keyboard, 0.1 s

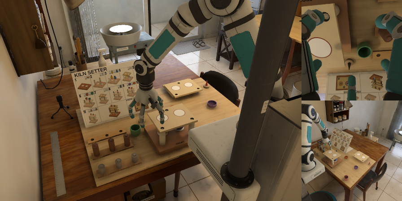R -38 678 860, 0 100 -1, -81 1 58, 129, tips 0 -78 147, 67 -22 147, 40 56 147, -41 57 147, -67 -22 147. Base. Camera 860, -2 57 82, 100 4 0

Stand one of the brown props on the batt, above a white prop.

> a12 f4 s3 x19 thumb 0 3 0 index -4 1 0 middle -2 -3 0 ring 2 -3 0 little 4 1 0
